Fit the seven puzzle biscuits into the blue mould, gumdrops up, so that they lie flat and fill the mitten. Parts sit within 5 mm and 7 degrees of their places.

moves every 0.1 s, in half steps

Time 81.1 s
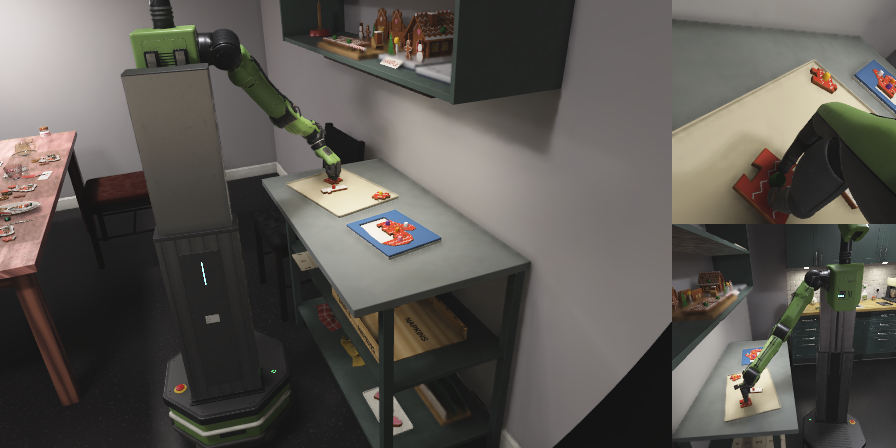C527 R490702763499600510577507437008t515530624i515562626m507544574r490540566e448617713

R499502502t500503500i500497500
Rt500503500i501494500
Rt500499500i501494500
R500502500500500500500
Rt500504499i500497498m500500499r500500499
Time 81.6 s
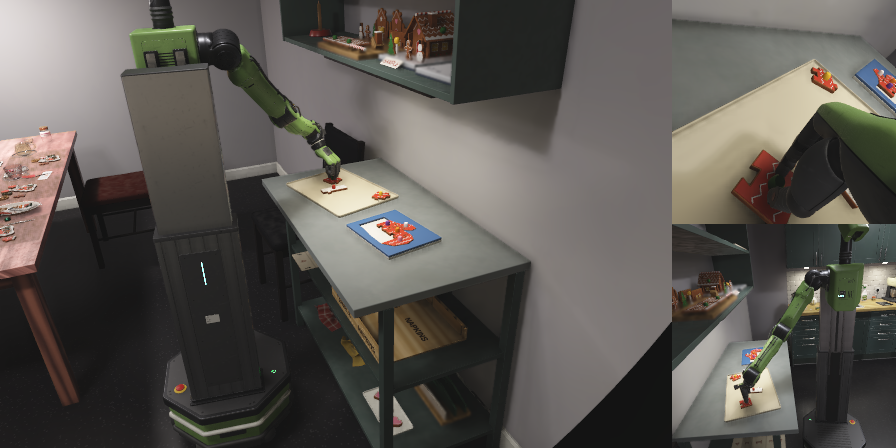C527 R490702763499599510577508437006t515529624i516557626m507544574r490540566e448617713

R500500500t501506499m500500498r500500498
R500492500498500499500m500500497
R500480500498500496500t501504499r500500498
R500470500498500496500
R498464499496500495500
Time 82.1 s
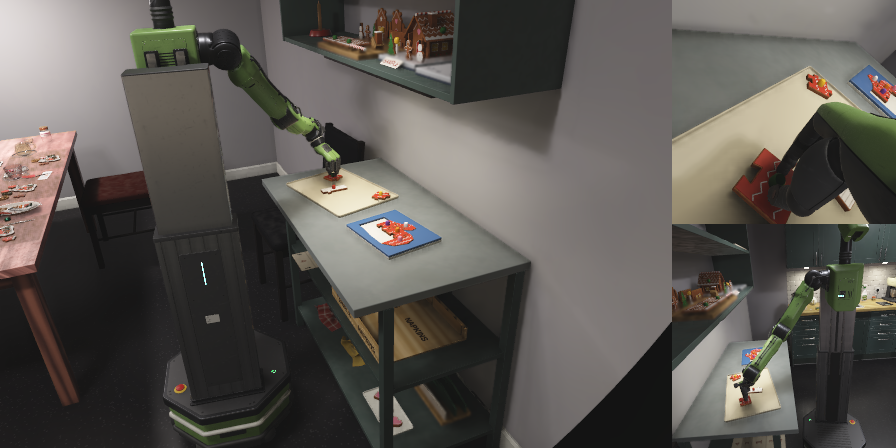C527 R490697763501600509578505437005t515532624i516559625m507544571r490540563e449618710

R497456501497500493500
R497454501497500493500
R500470500
hold
R500498500
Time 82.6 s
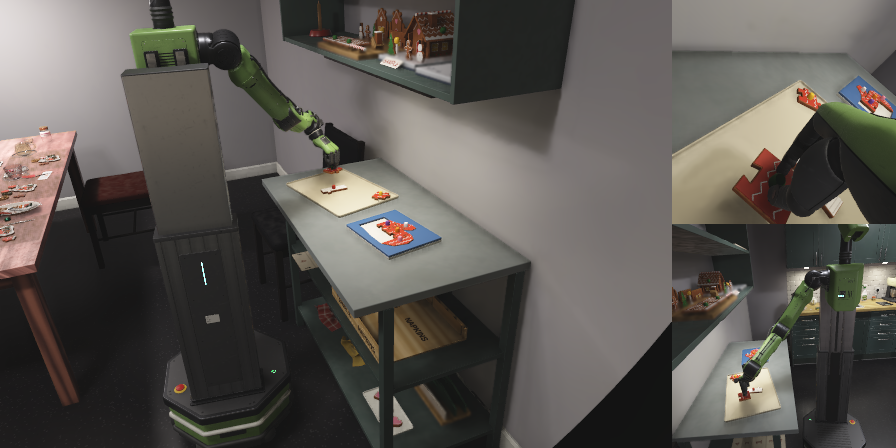C527 R490690763505600507578501437005t515532624i516559625m507544571r490540563e452619707

hold
B500500499
B500500491
B500500476
R501500498 B500500459
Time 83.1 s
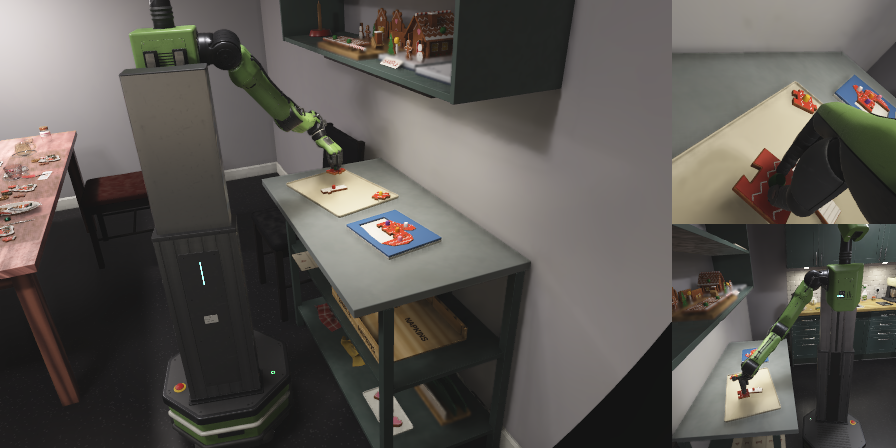C527 R495690758505600507575501434005t515531624i516559625m507544571r490540563e454618705

B500500446
R502500497 B500500436
R501500498 B500500432
B500500432
B500500437
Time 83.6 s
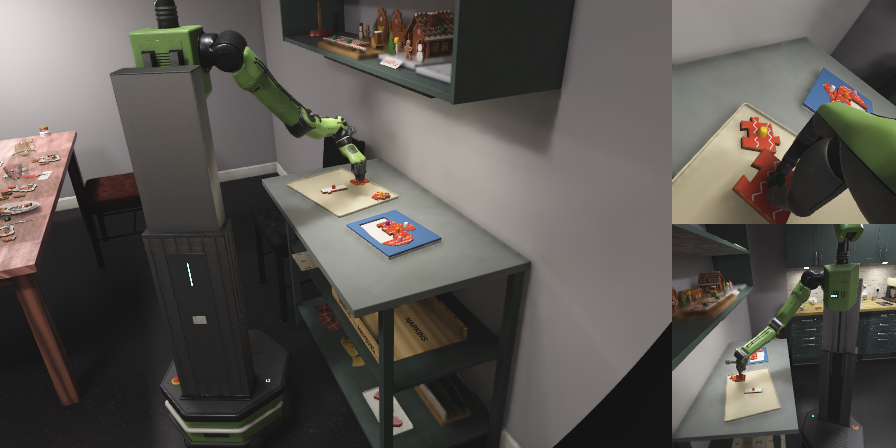C527 R520690725506600505556501417005t515531624i516559625m507544571r490540563e466618684

B500500447
B500500460
B500500476
R496498502
hold
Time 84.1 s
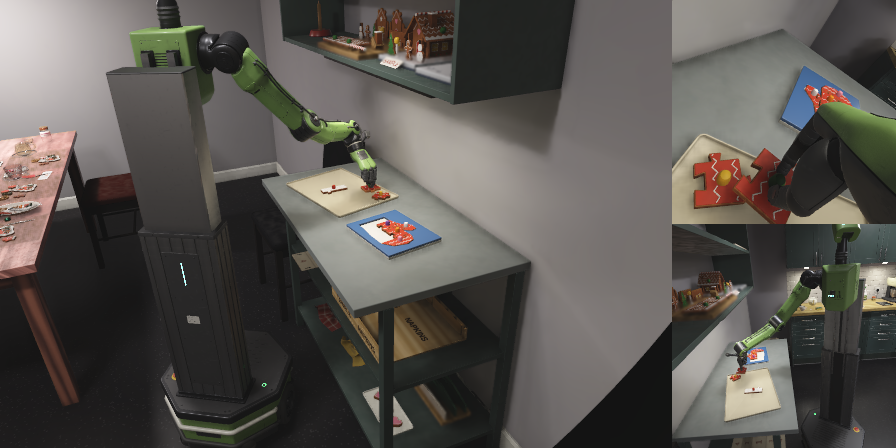C527 R527690709507600505548501412005t515531624i516559625m507544571r490540563e470618672

hold
hold
hold
R504496488501484496500
R505492479501470491500
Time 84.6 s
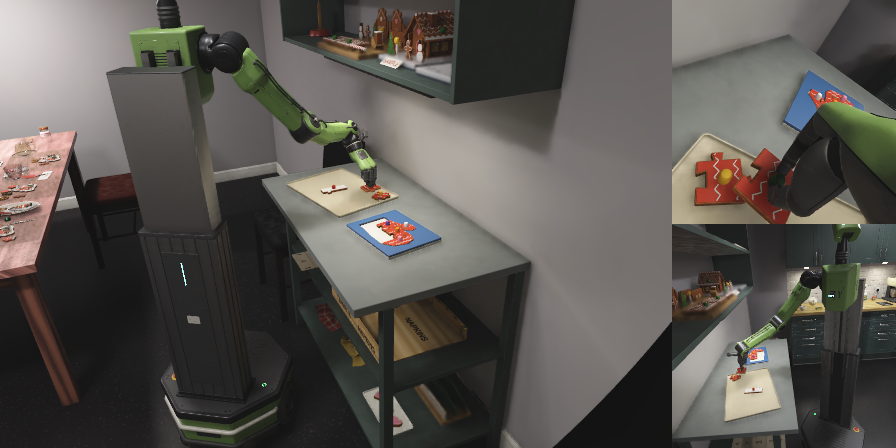C527 R527689708509599505555500416005t515531624i516559625m507544571r490540563e470619669

R502490472502464489500
R502490470502464489500
R499490466502464489500
R501488464501464488500
R501488460501464488500
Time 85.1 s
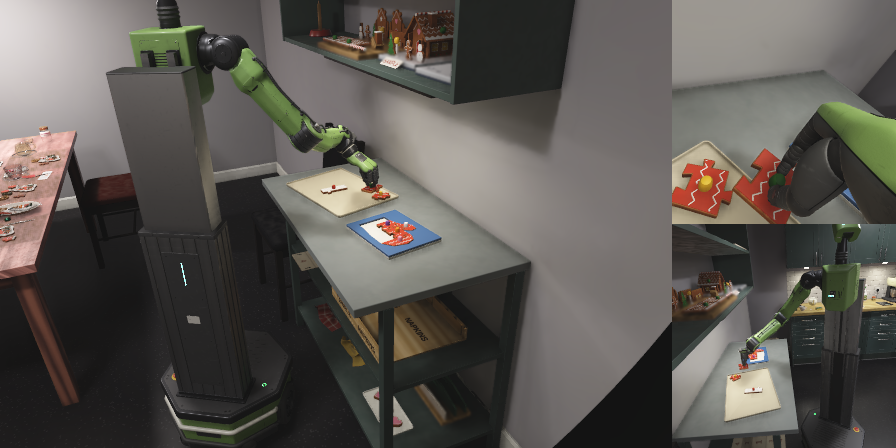C527 R528686699516598511579494439005t515531624i516559625m507544571r490540563e473619646

R502488455500464490500
R502490448498464492500
R503490443498464492500
R505492440499464494500
R507494437497464498500
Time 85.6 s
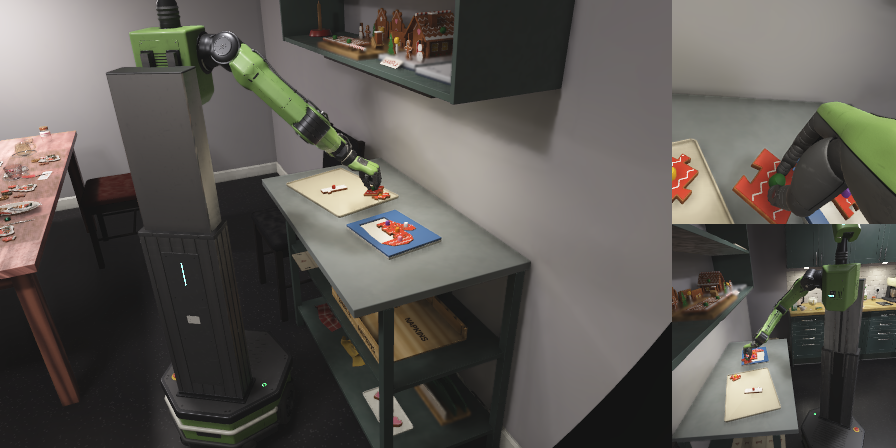C527 R529684684518597516594487470005t515531624i516559625m507544571r490540563e480605623

R510498432494464501500
R514502430491464506500
R517506429489466509500
R518508428488468514500
R520510429487468515500
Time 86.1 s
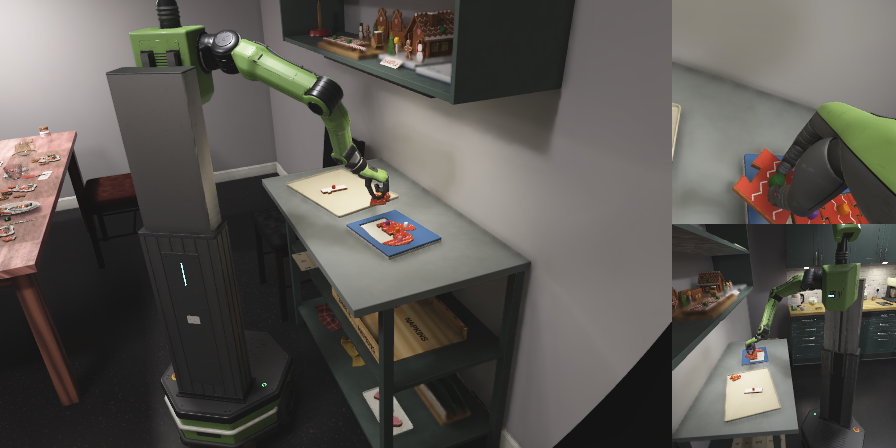C527 R533685665506599512600494503005t515531624i516559625m507544571r490540563e490582616

R523512428486470517500
R523514428488470518500
R523512428489470519500
R519512426492468519500
R513512424493466517500
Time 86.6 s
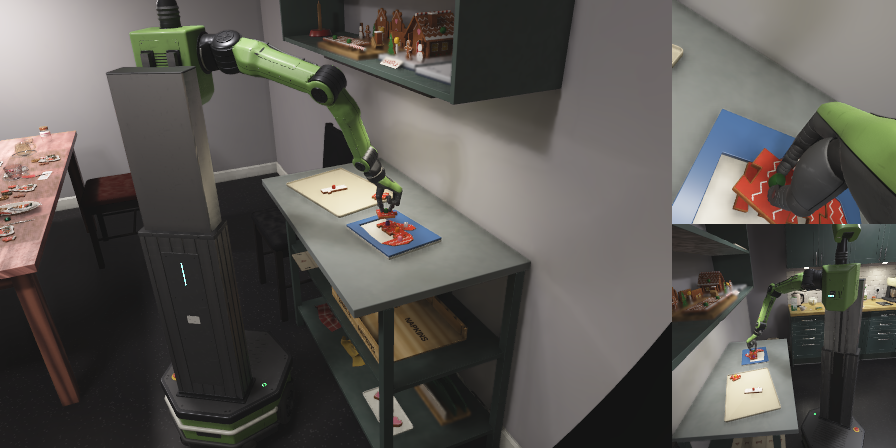C527 R539689645487599500594512532005t515531624i516559625m507544571r490540563e493574616

R502514426496466512500
R492516431500466510500
R484520438504464505500
R480522445504466501500
R483526464505476496500
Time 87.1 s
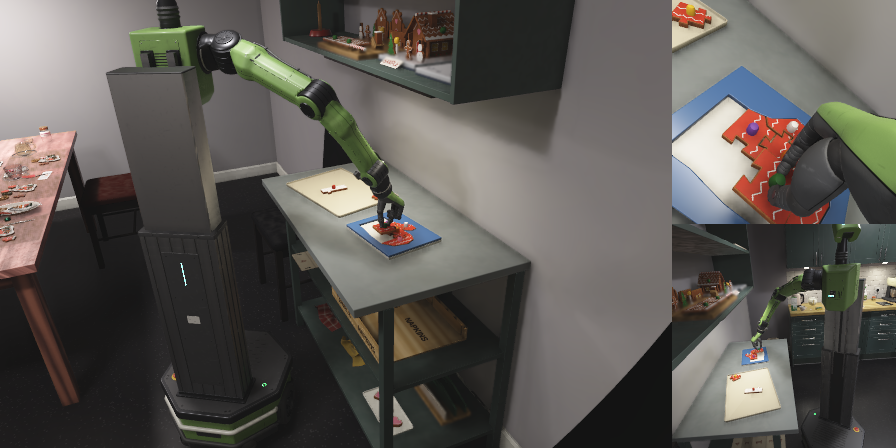C527 R536694627483598496578516560005t515531624i516559625m507544571r490540563e486582608

R490528483506488492500
R495518497
hold
R500500500
hold
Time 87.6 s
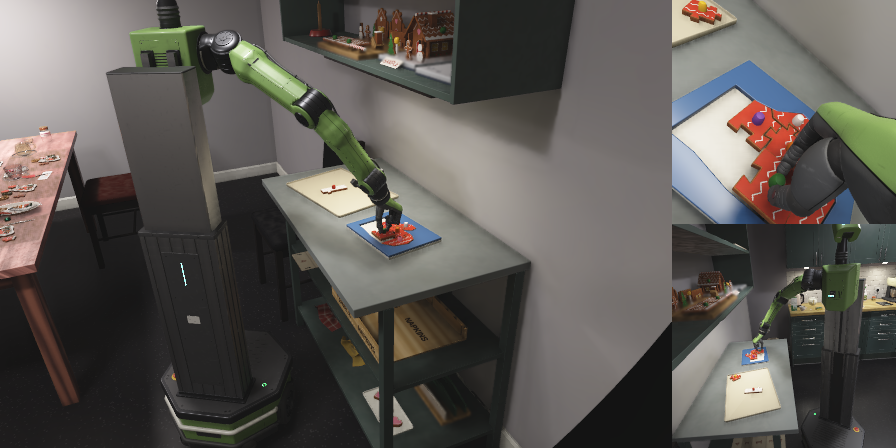C527 R535697626486599498577512563005t515531624i516559625m507544571r490540563e482588607

hold
R500500500503498499500
R500502500504496498500
hold
R500500500
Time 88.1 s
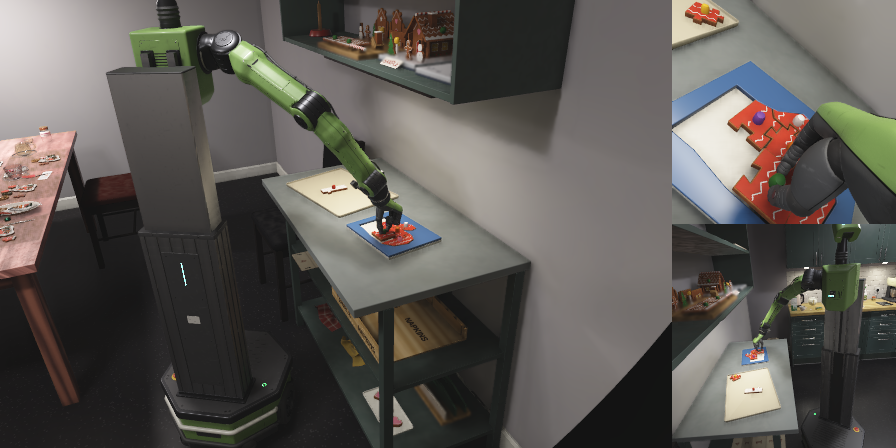C527 R535698626486599499576511564005t515531624i516559625m507544571r490540563e481590607

R499504502501500498500
R497508501
R497508501501500498500
R498508499501500496500
R500510500
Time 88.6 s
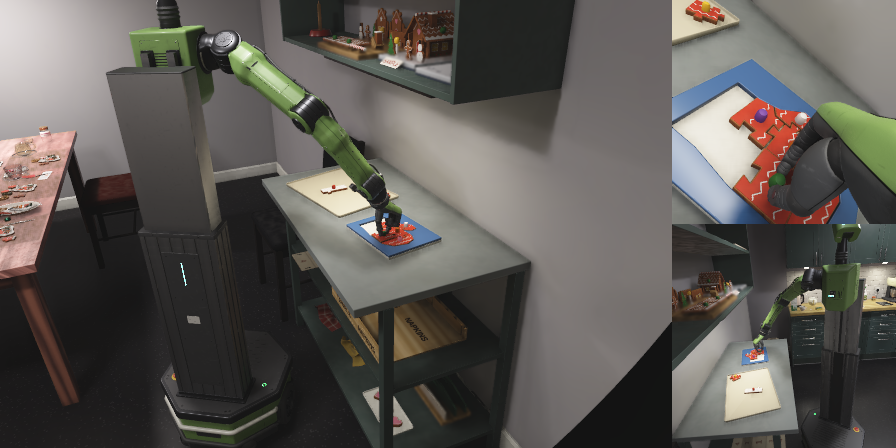C527 R535700626488599500576509564005t515531624i516559625m507544571r490540563e480592607

R500508500
R498504499501500498500
R498502499
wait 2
Rt499502500i500498500m500500499
R500498500t500499500i500499500m500500499
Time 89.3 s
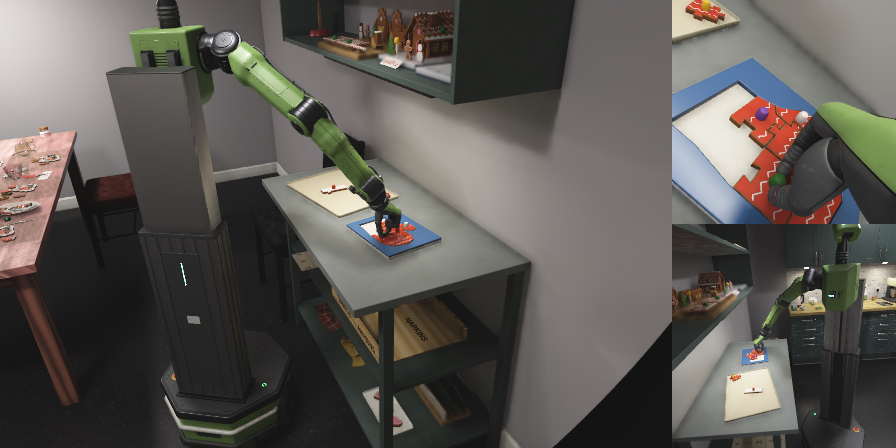C527 R535701626489599501576508564005t515531624i516559625m507544571r490540563e479594608

R500496500499500502500t500498500i500502500m500500501
R500494500t500497500i499503500m500500501
R502480504498504506500t500496500i499504500
R505464511499508512500t500496500i499507500r500500501
R510462531500518514500t500498500i500506500m500500502r500500502
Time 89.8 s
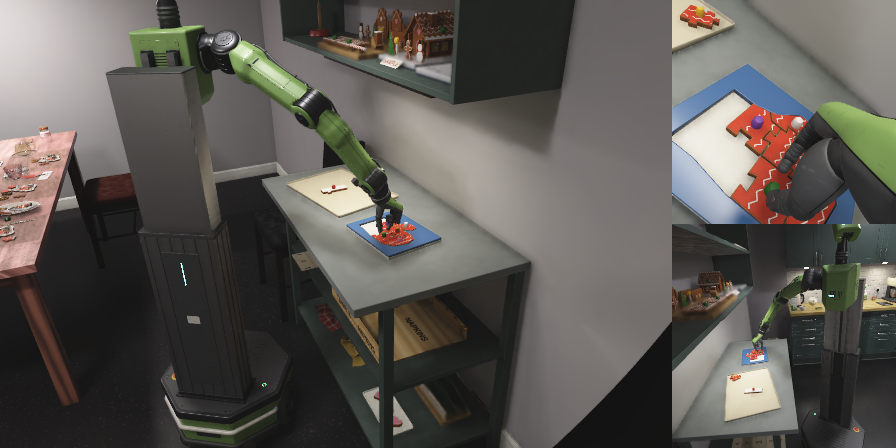C527 R536695628483599500578513561013t515526624i515565625m507544572r490540563e482589607

R513470552501530513500t500499500
R511478573504536508500m499500502r500500502
R506484589508536503500
R502492599509534497500
R499496604513534492500
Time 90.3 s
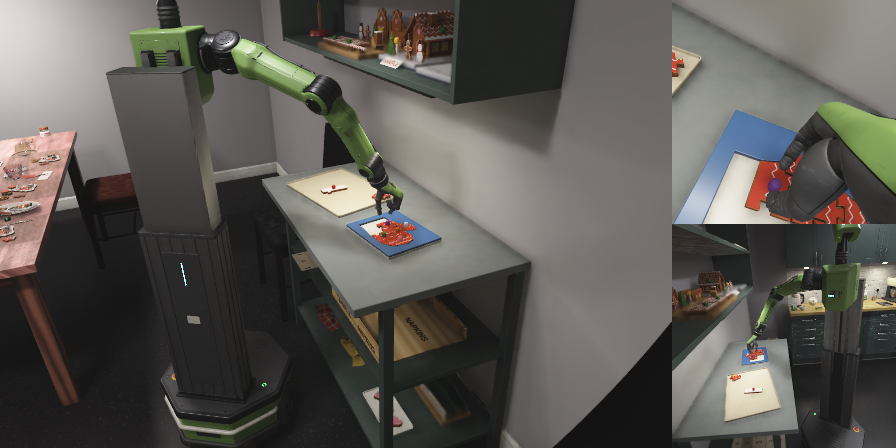C527 R537691650483598513593512534015t515526624i515568626m506544574r490540566e489580613

R498498605517532490500
R495498603518532488500
R494500600516532487500
R497500603516532487500
R499502604515532489500
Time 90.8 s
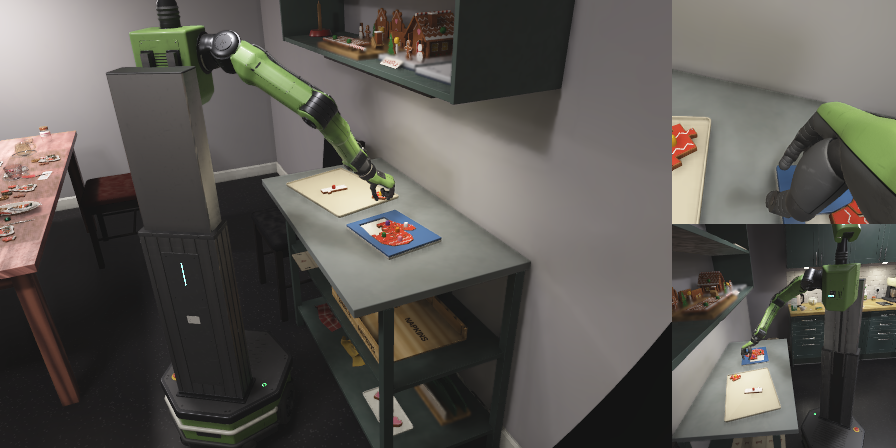C527 R537690679500595531600498505015t515526624i515568626m506544574r490540566e486592617

R498502605513534492500
R501502605511536495500
R503502604507536500500
R502504603507536505500
R500502595504532508500
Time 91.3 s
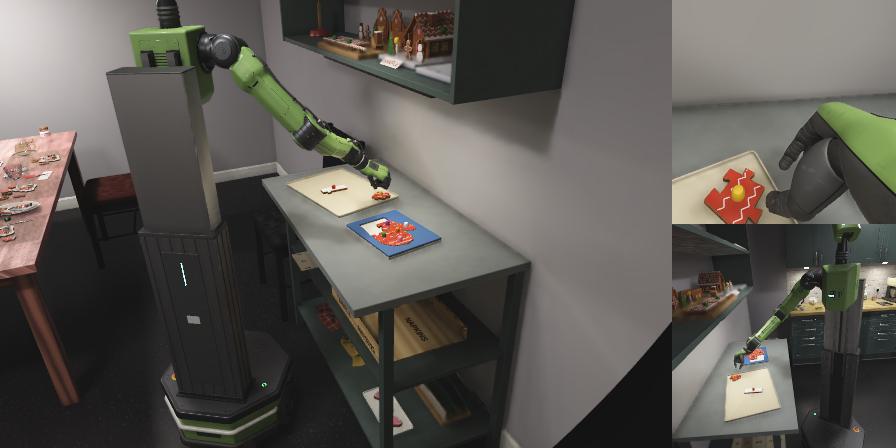C527 R537692707512593536596499471015t515526624i515568626m506544574r490540566e476614636

R501498559501520506500
hold
hold
hold
hold
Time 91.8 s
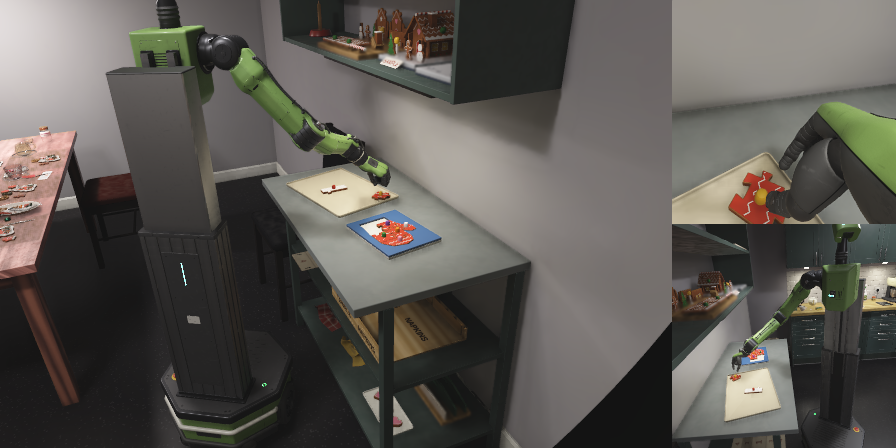C527 R538691712512593535594501466015t515526624i515568626m506544574r490540566e475618644

hold
R501516513501500503500
R502532521501498506500
R502538518503498507500
R500534510
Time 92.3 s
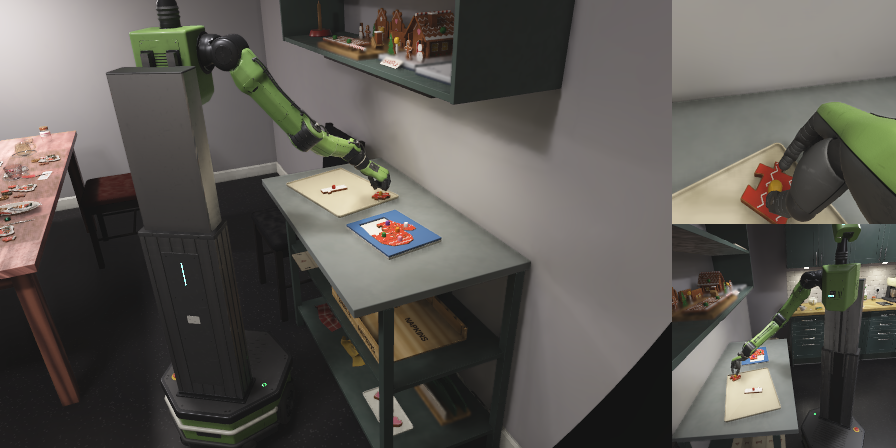C527 R538698715508593537594505467015t515526624i515568626m506544574r490540566e472620650

R501526503501500503500
R500518500501500503500t500504500i500495500
R500510500t500505500
R500506500t500505500i500494500
Rt500504500i500496500
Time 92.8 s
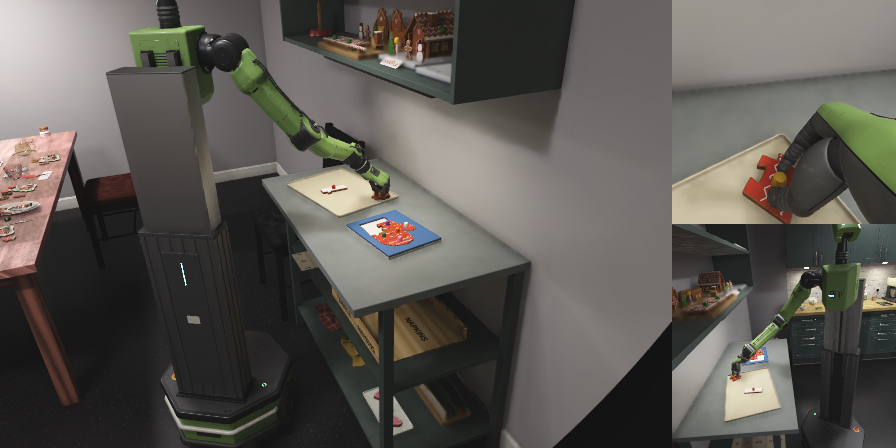C527 R538702716506593537594507467007t515531624i516562626m506544574r490540566e471621654

R500502500t500501499i500497499
Rt500503499i500496499m500499499r500500499
Ri500496499m500499497r500500498
R500500500r500500497
R500492500
R500480500499500497500i500498500m500500498
